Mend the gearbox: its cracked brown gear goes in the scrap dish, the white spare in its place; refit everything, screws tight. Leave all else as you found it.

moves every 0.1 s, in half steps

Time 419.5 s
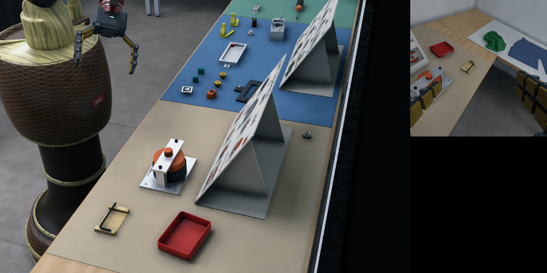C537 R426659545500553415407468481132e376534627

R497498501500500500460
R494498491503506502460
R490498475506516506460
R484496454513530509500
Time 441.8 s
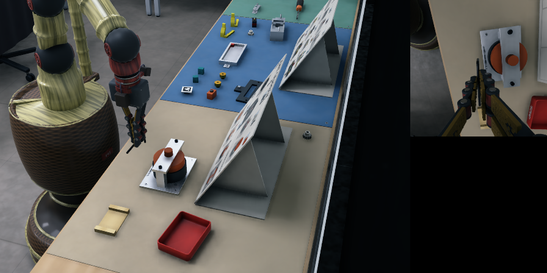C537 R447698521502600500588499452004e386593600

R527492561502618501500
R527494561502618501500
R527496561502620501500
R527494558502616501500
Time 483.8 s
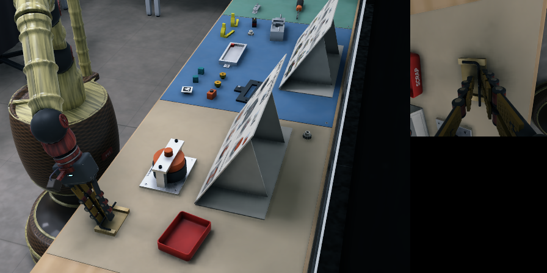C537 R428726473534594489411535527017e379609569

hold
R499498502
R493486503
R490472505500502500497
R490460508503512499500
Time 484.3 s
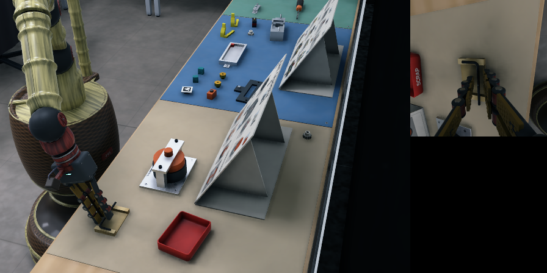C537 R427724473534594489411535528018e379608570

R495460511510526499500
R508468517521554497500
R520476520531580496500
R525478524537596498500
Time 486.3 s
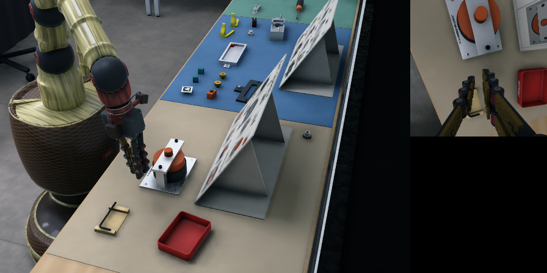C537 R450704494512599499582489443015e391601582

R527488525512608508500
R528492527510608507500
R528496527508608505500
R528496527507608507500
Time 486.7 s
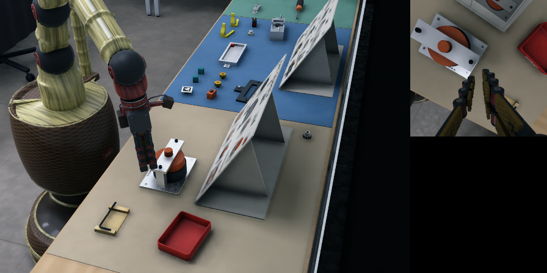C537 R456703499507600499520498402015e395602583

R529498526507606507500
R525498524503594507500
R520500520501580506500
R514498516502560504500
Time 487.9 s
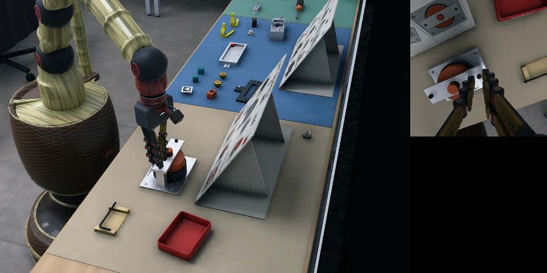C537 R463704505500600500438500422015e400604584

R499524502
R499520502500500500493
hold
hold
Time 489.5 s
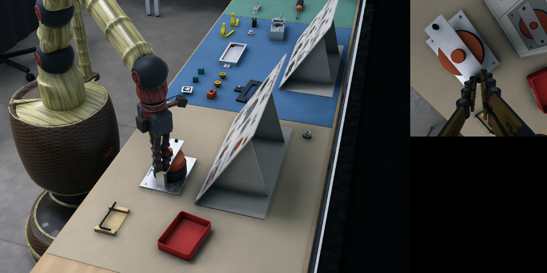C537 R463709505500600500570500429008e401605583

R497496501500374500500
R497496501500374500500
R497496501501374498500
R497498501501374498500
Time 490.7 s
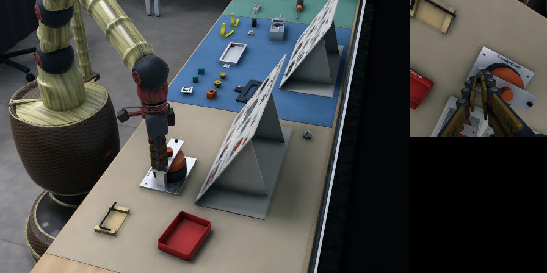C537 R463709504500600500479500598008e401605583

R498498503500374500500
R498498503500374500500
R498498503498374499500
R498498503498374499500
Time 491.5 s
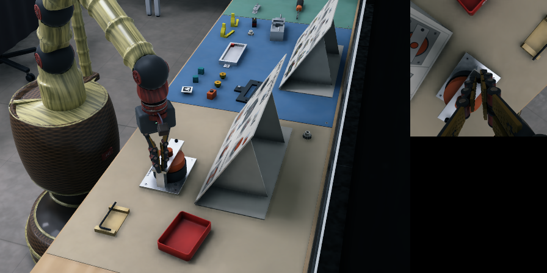C537 R463709504500600500409500459007e401605583

hold
hold
R497496501500500500507
hold
hold
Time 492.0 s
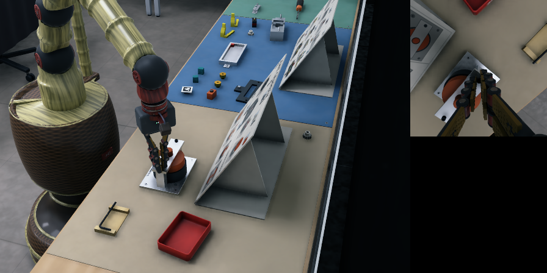C537 R463709504500600500410500456007e401605583

hold
hold
R501496503
R501496503498528499500
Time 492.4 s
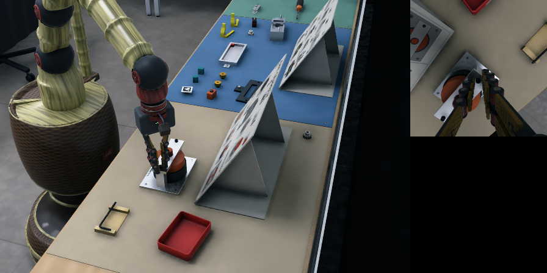C537 R463709504500600500410500457015e401605583

R501494503497576501500
R499492502499612502500
R499494502500624500500
R499496502500626500500
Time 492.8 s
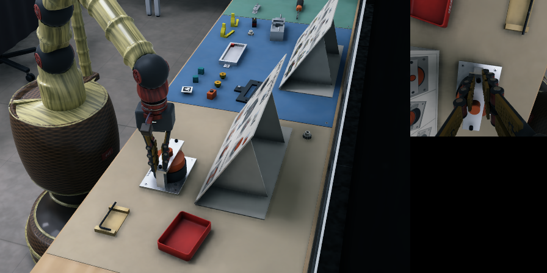C537 R463708504500600499403500522015e401605583

R499496502500626500500
R499496502500626500500
R499496502500626500500
R499496502502626501500
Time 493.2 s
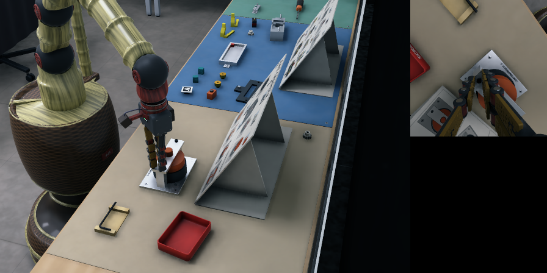C537 R463708504500600500457500590015e401605583

R498496503502626501500
R496498502499626502500
R496496502499626502500
R498496503500626500500
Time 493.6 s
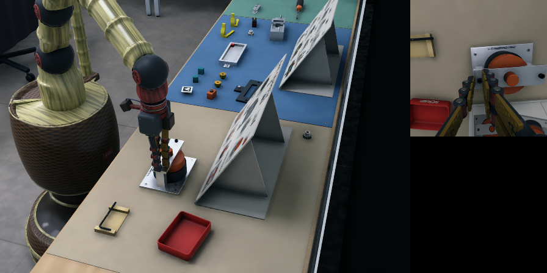C537 R463708504500600500543500590015e401606583

R498496503500626500500
R498498503502626501500
R500496504502626501500
R500498504500626500500
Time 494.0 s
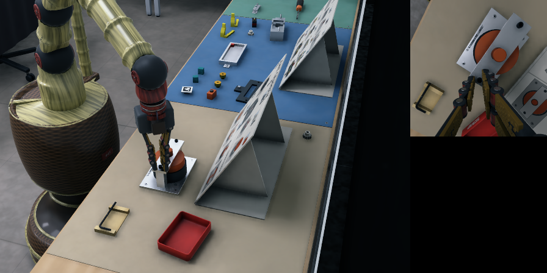C537 R462708504500600501597500523015e401606583

R500496504499626502500
R498496503499626502500
R501496503500626500500
R501496503500628500500
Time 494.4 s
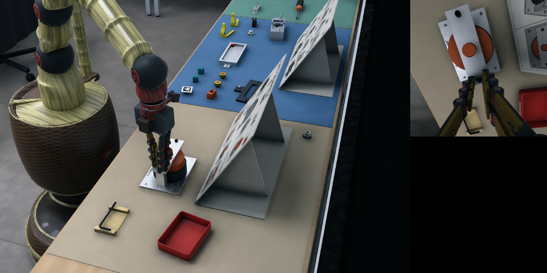C537 R463708504500600500579500438015e401605583

R501496503500628500500
R501496503499626502500
R500498504499626502500
R501500503500626500500
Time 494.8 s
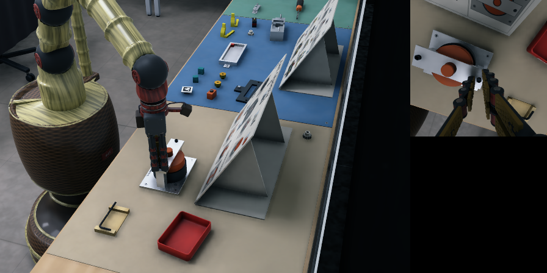C537 R463709505500600500500500400015e401605583

R501500503500626500500
R499498502500600500493
R499496502500552500500
hold
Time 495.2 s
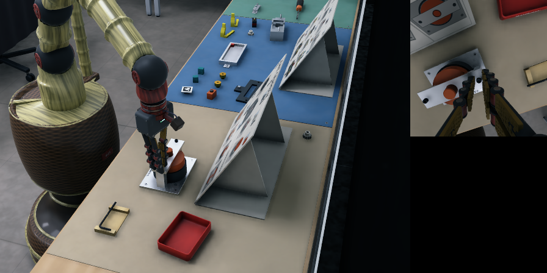C537 R463709505500600500439500421015e401606583

hold
hold
hold
hold
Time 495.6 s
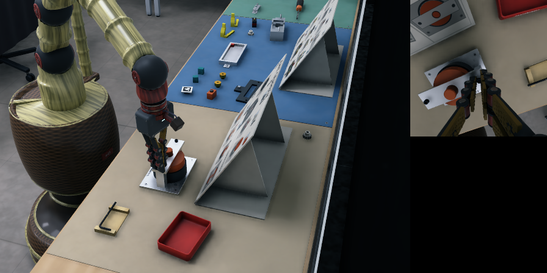C537 R463709505501600500438501422007e401606583

hold
R499496502499474502500
R498496503498426499500
R496496502498388499500
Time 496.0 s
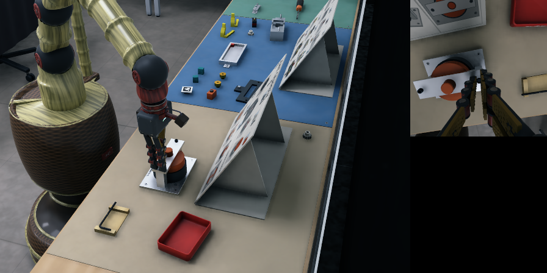C537 R463709505501600500466500406007e401606583

R496496502500376500500
R496496502500374500500
R497496501500374500500
R497496501500372500500
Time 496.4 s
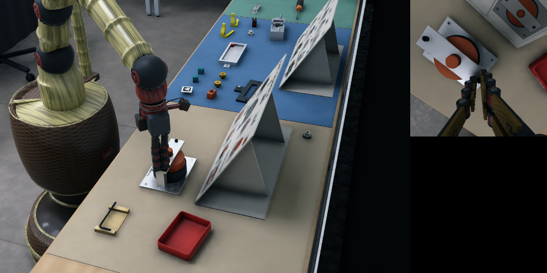C537 R463709505500600500552500415007e401606583

R497496501500372500500
R497496501500374500500
R497496501500374500500
R497496501500374500500
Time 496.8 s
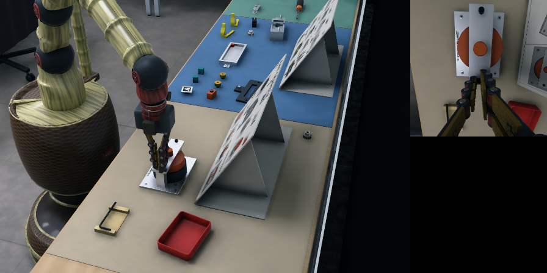C537 R463709504500600501599500488007e401606583

R497496501501374498500
R497496501501374498500
R499496502498374499500
R499496502498374499500
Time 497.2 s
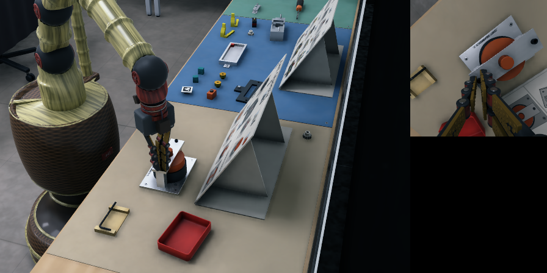C537 R463709504500600501579500562007e401606583

R499496502500374500500
R499496502500374500500
R499496502500374500500
R499496502500374500500
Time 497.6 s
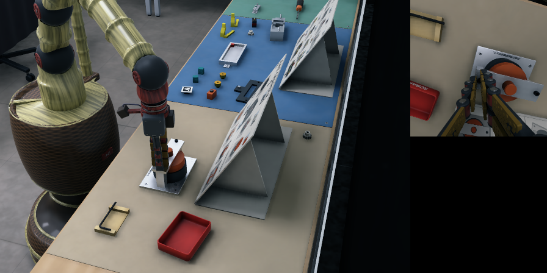C537 R463709504500600500490500600007e401606583

R499496502500374500500
R498496503498372499500
R498496503498372499500
R498496503500374500500
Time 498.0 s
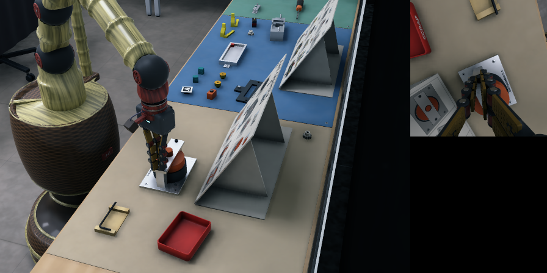C537 R463709504500600500416500554007e401606583

R498496503500374500500
R498496503500374500500
R498496503500374500500
R498498503500400500500
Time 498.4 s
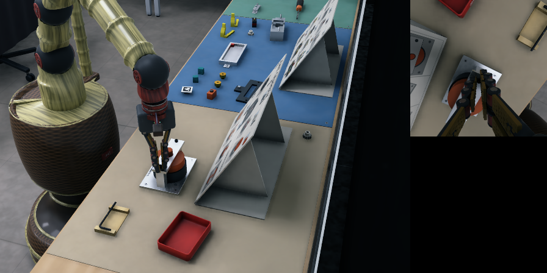C537 R463709504500600500405500469007e401606583

R496498502500448500500
hold
hold
hold
R497498501500502500507
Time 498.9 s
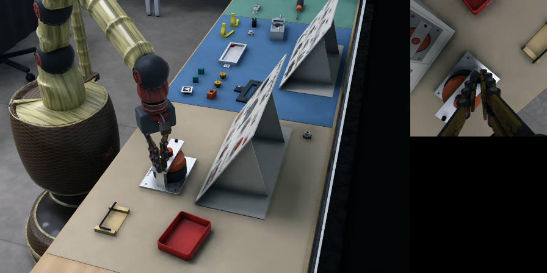C537 R463709504500600500410500457007e401606583

hold
hold
hold
R501496503
hold
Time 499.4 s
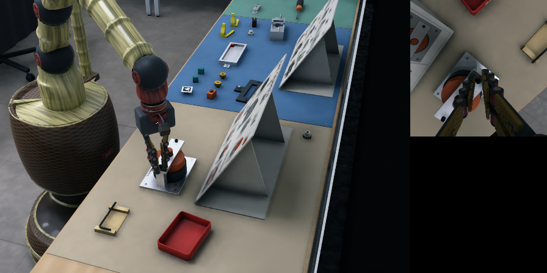C537 R463709504500600500410500457014e401606583

R501494503500526500500
R499492502500574500500
R499492502500610500500
R499494502499624502500
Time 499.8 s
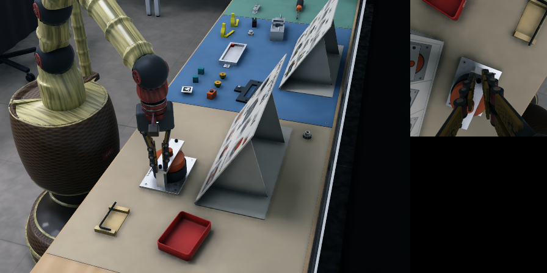C537 R463708504500600500400500500014e401606583

R499496502499626502500
R499496502499628502500
R499496502500626500500
R498496503500626500500
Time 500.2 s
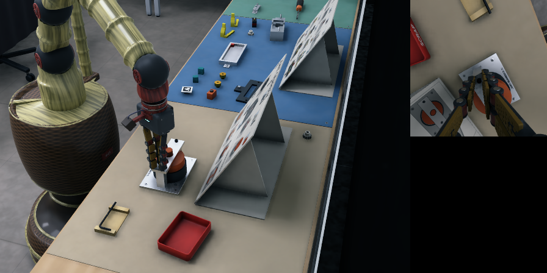C537 R463708504500600500438500578014e401606583

R496496502500626500500
R498496503499626502500
R498496503501626503500
R498498503502626501500
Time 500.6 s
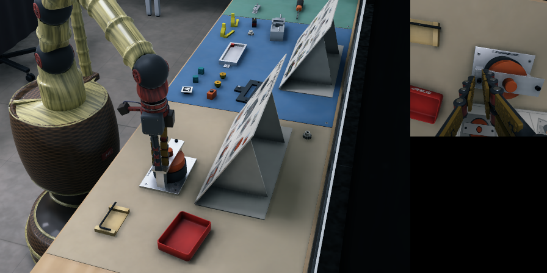C537 R463708504499600500522500598014e401606583

R499498502500626500500
R499496502500626500500
R498496503499626502500
R498496503499626502500
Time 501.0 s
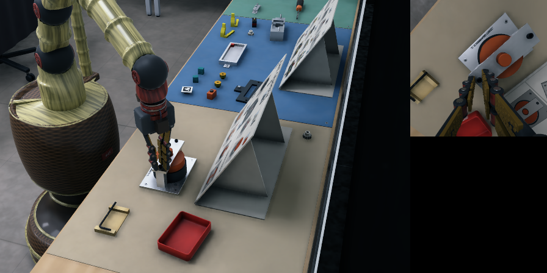C537 R463708504500600501590500544014e401606583

R500496504500626500500
R500496504500626500500
R498498503500628500500
R498498503499626502500
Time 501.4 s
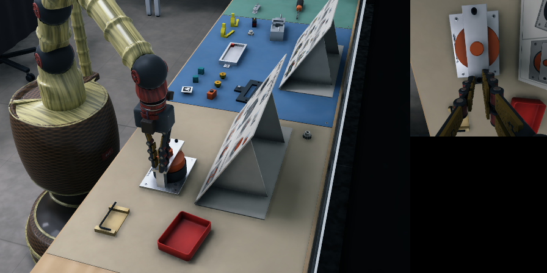C537 R463708504500600501590500457014e401606583

R500496504499626502500
R501496503500626500500
R501498503500626500500
R501500503500626500500
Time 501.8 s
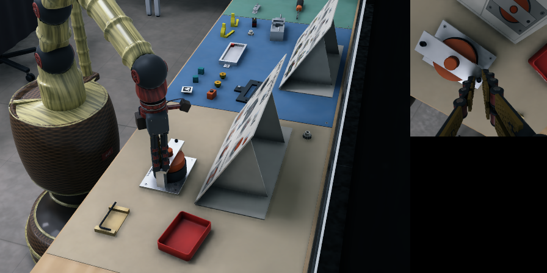C537 R463708504500600500523500403014e400606583

R501500503500626500500
R501498503500626500500
R499496502499600502494
R499496502499552502500
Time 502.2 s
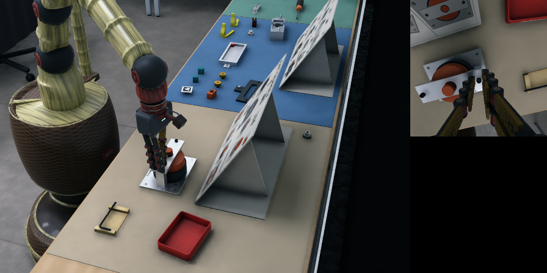C537 R463709505501600500448500414014e401606583

hold
hold
hold
hold
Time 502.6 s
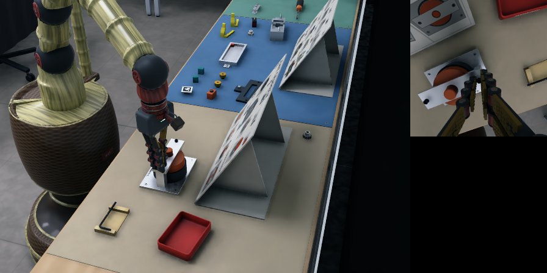C537 R463709505500600500438500422008e401606583

R499496502500474500500
R498496503500426500500
R498496503499390497500
R496496502499376497500
